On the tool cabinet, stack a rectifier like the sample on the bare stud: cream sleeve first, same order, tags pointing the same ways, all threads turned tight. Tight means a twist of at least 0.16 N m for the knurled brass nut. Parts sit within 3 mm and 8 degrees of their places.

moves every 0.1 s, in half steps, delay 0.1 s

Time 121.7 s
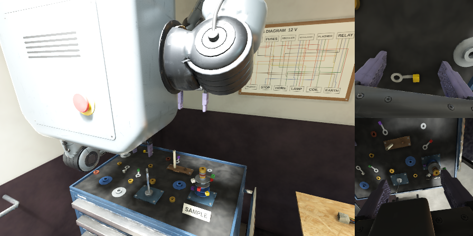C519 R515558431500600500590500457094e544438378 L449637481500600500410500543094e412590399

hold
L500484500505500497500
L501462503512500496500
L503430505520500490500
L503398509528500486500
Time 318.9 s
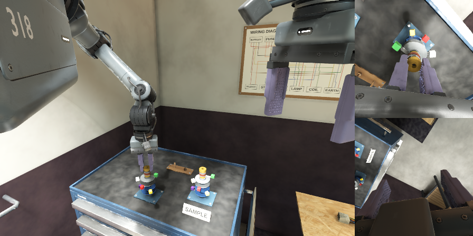C519 R543529310500600500530500405094e524408253 L469609403500600500400500492024e422492440

hold
hold
hold
L500500500500492500500
L500500500500450500500
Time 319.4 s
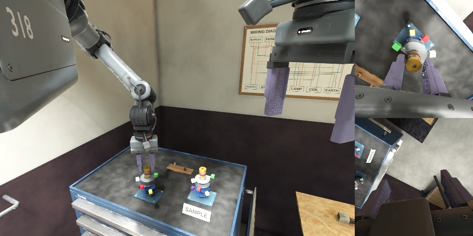C519 R543528310500600500530500405094e524408253 L469609403500600500400500492034e422492440

L500500500500406500500
L500500500500388500500
L500500500500384500500
L500500500500384500500
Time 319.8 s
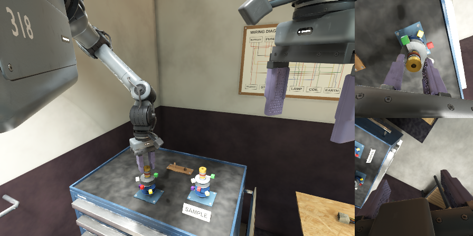C519 R543528310500600500530500405094e524408253 L469609403500600500422500438034e422492440

L500500500500384500500
L500500500500384500500
L500500500500384500500
L500500500500384500500
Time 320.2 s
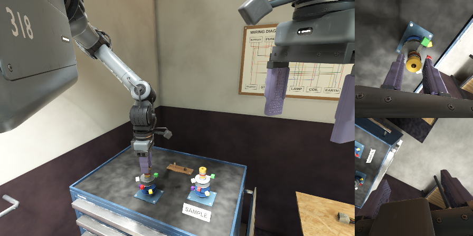C519 R543528310500600500530500405094e524408253 L469609403500600500499500400034e422492440

L500500500500384500500
L500500500500384500500
L500500500500382500500
L500500500500384500500
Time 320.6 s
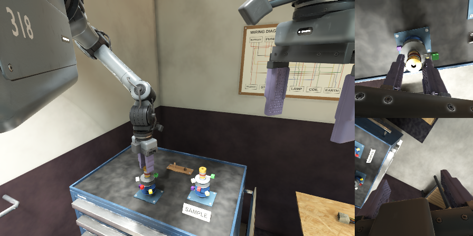C519 R543528310500600500530500405094e524408253 L469609403500600500577500436034e421493440

L500500500500384500500
L500500500500384500500
L502500501500392500500
L500500500499432502500
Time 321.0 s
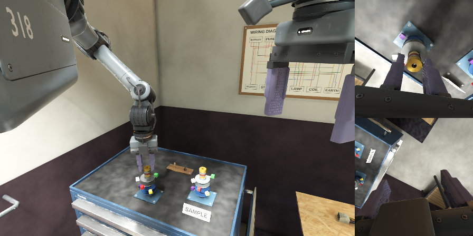C519 R543528310500600500530500405094e524408253 L469609403500600500598500519034e421493439

L498500499499476502500
hold
hold
L500500500500500500466
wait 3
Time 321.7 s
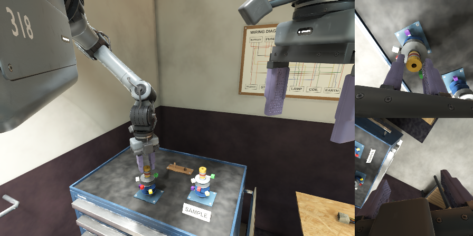C519 R543528310500600500530500405094e524408253 L469609403500600500588500548034e421493439

hold
hold
L500500500500508500500
L500500500500540500500
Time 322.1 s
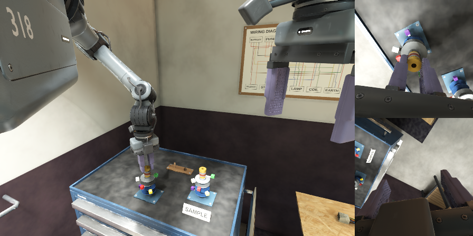C519 R543528310500600500530500405094e524408253 L469609403500600500588500548025e421493439

L500500500500574500500
L500500500500588500500
L500500500500590500500e506496502
L500500500500592500500
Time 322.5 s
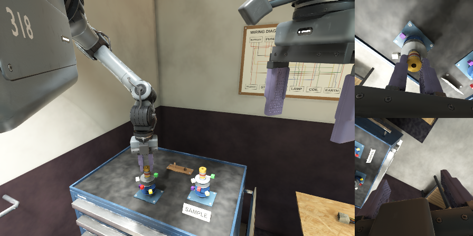C519 R543528310500600500530500405094e524408253 L469609403500600500600500503025e421494439

L500500500500592500500
L500500500500592500500
L500500500500592500500
L501500498500592500500
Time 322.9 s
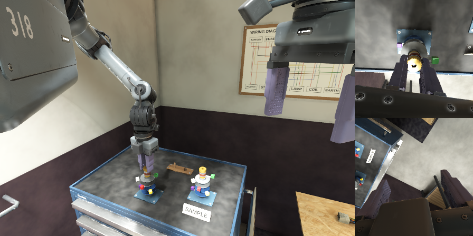C519 R543528310500600500530500405094e524408253 L469609403500600500578500438025e422493440

L501500498500590500500
L501500498500592500500
L501500498500590500500
L501500498500578500500
